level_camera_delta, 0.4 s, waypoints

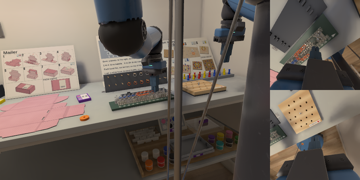R 374 87 649, 1 99 14, 100 0 -2, 2. L 74 194 647, 0 100 0, 78 0 -63, 1. Base. Camera 250, -2 28 96, 100 8 0

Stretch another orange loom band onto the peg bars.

R500500500500500500504 L504500493500568500504 B500500500
